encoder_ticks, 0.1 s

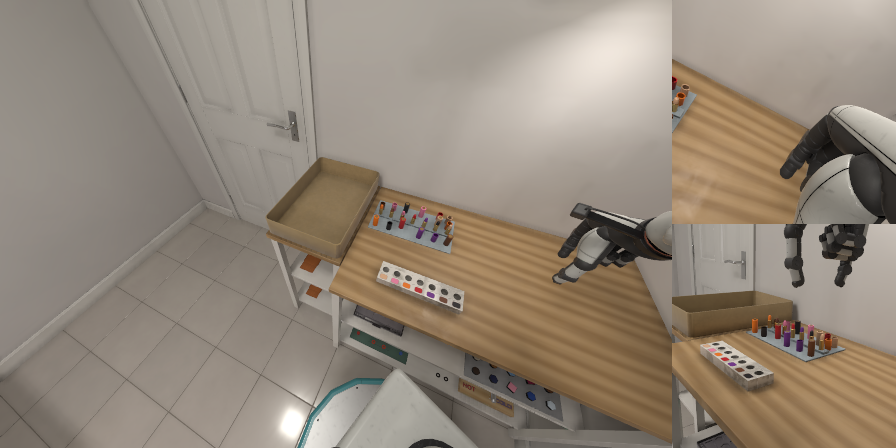R joints -2 -10 116 -8 44 -18, 573 47 270, -1 -2 -100, 99 12 -1, 43, tips 22 21 177, 21 108 178, 9 62 105, -14 57 94, -30 55 84. Torso joints 465. Base. Camera -5 213 729, 46 48 -75, 72 -70 0
2024,1940,3364,1957,2544,1842,43,22,21,177,21,108,178,9,62,105,-14,57,94,-30,55,84,465,0,0,2048

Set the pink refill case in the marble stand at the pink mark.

1960,1980,3319,1931,2544,1902,31,22,30,177,21,103,178,9,62,106,-14,57,94,-30,55,84,465,0,0,2048
